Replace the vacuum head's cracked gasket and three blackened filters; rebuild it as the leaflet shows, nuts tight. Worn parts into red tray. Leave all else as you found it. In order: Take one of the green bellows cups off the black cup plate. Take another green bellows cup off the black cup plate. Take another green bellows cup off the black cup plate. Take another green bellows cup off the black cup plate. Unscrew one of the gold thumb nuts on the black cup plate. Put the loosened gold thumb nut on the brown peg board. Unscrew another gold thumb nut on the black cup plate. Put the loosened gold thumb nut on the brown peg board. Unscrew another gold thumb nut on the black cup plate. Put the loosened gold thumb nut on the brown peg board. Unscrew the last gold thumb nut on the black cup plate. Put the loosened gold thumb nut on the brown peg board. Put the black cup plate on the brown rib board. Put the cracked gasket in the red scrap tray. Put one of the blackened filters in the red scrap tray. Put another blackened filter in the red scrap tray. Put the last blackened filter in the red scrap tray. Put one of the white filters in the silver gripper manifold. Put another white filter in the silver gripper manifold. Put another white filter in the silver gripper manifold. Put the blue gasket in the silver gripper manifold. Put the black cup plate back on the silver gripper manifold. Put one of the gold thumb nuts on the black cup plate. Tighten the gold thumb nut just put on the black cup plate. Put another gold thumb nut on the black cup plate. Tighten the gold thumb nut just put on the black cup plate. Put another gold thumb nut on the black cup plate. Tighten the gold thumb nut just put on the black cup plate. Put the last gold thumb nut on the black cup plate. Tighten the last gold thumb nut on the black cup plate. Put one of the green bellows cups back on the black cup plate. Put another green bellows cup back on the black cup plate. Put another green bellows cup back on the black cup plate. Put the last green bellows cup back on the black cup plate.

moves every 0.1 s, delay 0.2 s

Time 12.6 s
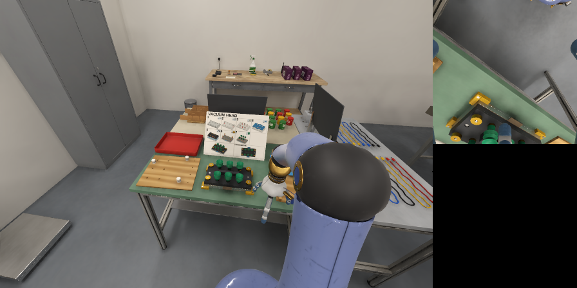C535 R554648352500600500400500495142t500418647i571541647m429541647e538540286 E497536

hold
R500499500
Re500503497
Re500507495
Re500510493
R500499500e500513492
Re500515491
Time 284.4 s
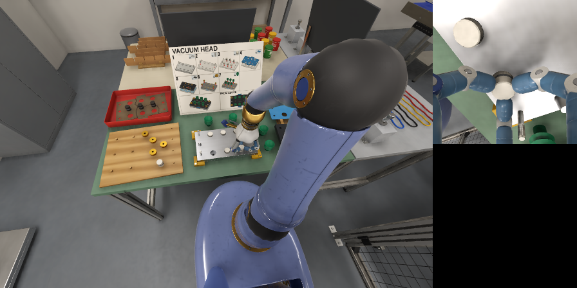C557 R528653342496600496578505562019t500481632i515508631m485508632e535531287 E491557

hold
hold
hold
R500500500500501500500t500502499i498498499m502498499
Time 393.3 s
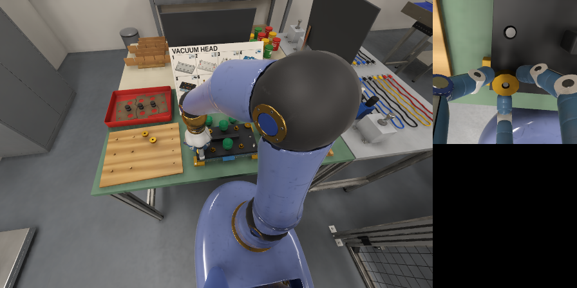C557 R485644334500600500600500494029t500478646i520512647m480511646e522531282 E491557

R501500500500442500500t500498500m499501500
R501499500500442500500m499501500
R500499500500443500500
R500500500500443500500
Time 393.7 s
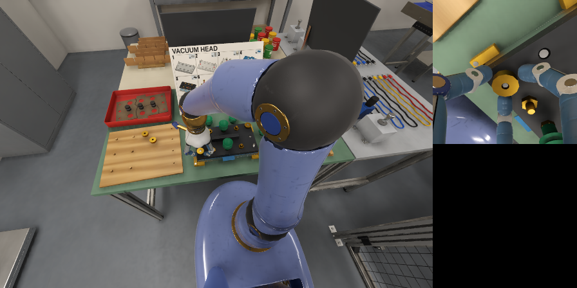C557 R485645334500600500569500572034t500475646i522513647m479512646e522531282 E491557

R500500500500443499500m499500500
R500500500500442499500
R500500500500443500500
R500500500500442500500
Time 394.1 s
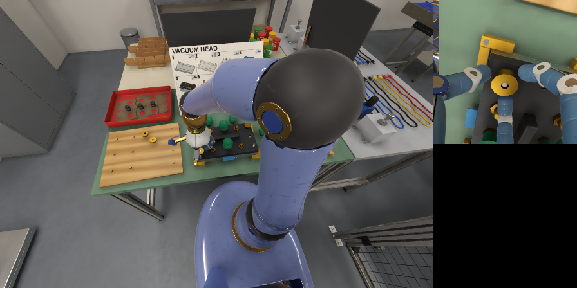C557 R485644334500600500491500600035t500475646i522513647m478513646e523531283 E491557

R501500500500442500500
R500500500500442500500
R500499500500443499500
R500499500500443499500
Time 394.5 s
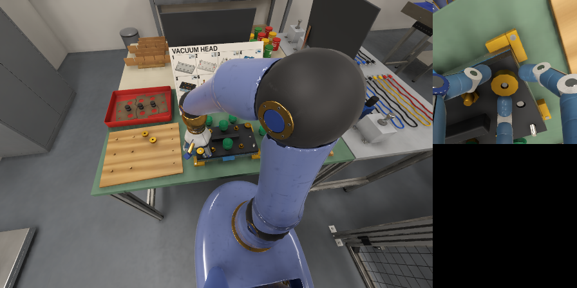C557 R485645334500600500418500557035t500475646i522513647m477513646e523531283 E491557

R500500500500443500500
R501500500500443500500
R501500500500442500500
R500500500500443500500
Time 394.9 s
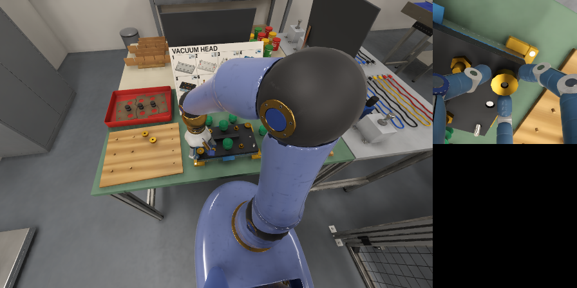C557 R485645334500600500403500474035t500475646i522513647m477513646e524531283 E491557

R500500500501443500500
R500500500501443499500
R500499500500443499500
R500499500500443500500
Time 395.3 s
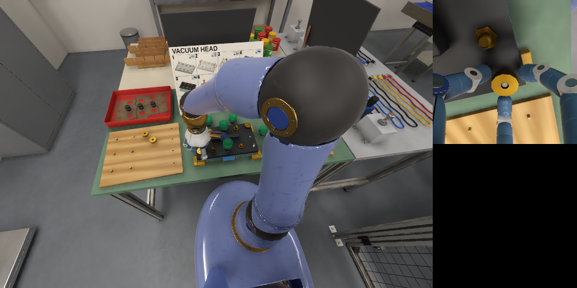C557 R485645334500600500457500410035t500475646i522513647m477513646e524531284 E491557

R501500500500446500500
R501500500500466500500
R500500500500488500500
hold
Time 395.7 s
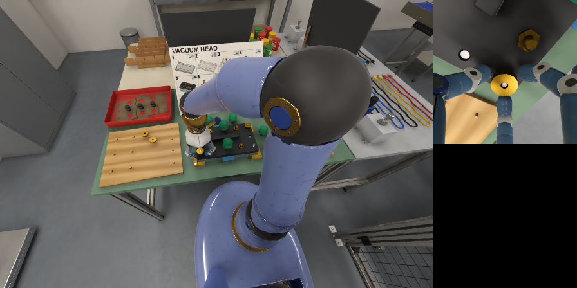C557 R485644334500600500534500406035t500475646i522513647m477513646e525531284 E491557

hold
Rt500502500i497499500m502499500
Rt500504500i495498500m504498500
hold
Rt500504500i495497500m504498500
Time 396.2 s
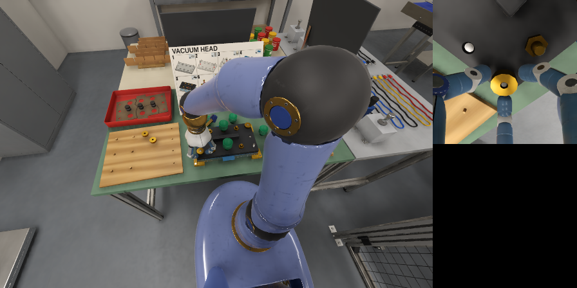C557 R485644334500600500538500408033t500475646i521512647m478512646e525531284 E491557

Rt500504500i495497500m504498500
Rt500499500i500499499m504498500
Rt500502499i496497498m503499499
Rt500507497i490494495m508495496
Rt500511496i487493494m511494494
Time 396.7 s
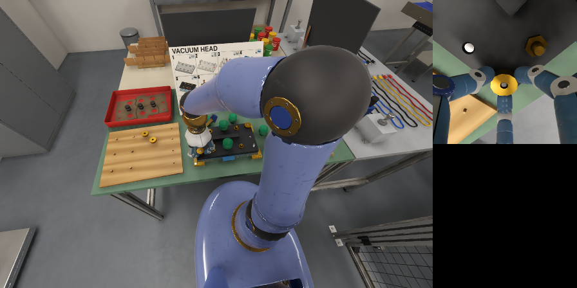C557 R485644334500600500538500408025t500479646i517510647m483510647e525531284 E491557

Rt500510496
R500500500500504500500
R500500500500524500500
R500499500500546500500
R500499500500557500500i487493493m510493494
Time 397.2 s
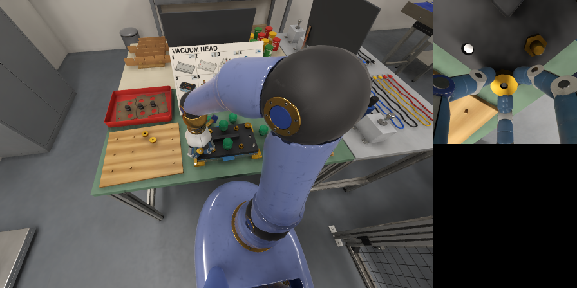C557 R485645334500600500524500403023t500480646i517509647m483510646e525531284 E491557

R500500500500559500500t500510495i485492492m512491493
R500500500500560501500t500511495i483492491m514491492
R500499500500559501500t500512495i483491491m515490492
R500499500500559500500
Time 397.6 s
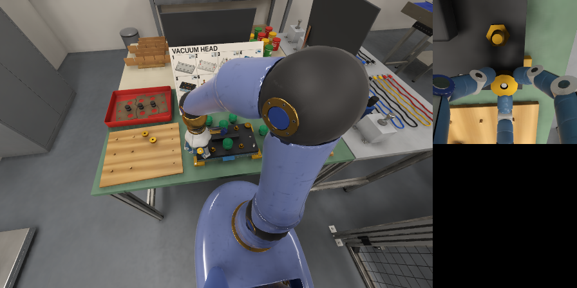C557 R485645334500600500441500419023t500480646i517509646m483510646e524531283 E491557

R500499501500559500500
R500499501500559501500
R501499500500559501500
R501499500500559500500
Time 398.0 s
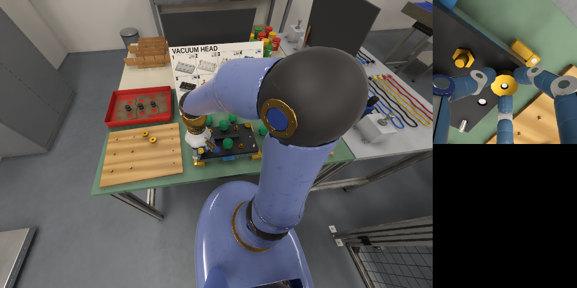C557 R485645334500600500400500495023t500481646i517509646m483510646e524531283 E491557

R501500501499560500500
R501500501500559501500
R501499500500558501500t500511495i483492491
R501499500500559500500
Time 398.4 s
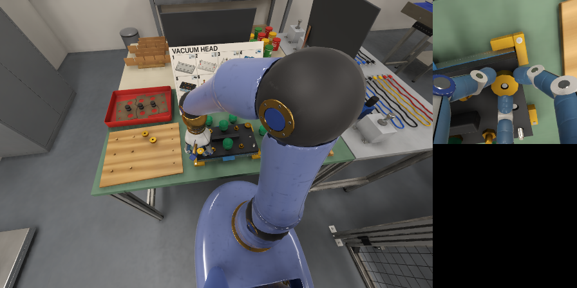C557 R485645334500600500433500574023t500481646i517509646m483510646e523531283 E491557

R501500500500560500500
R501500500500560500500
R502499500500559501500
R501499500500558501500
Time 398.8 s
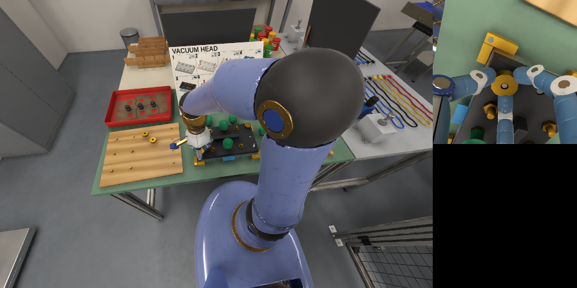C557 R485645334500600500516500599023t500481646i517509646m483510646e523531283 E491557

R501500499500559500500i482493491m514489492
R501500499499559500500
R501499499500559500500
R501499499500560500500
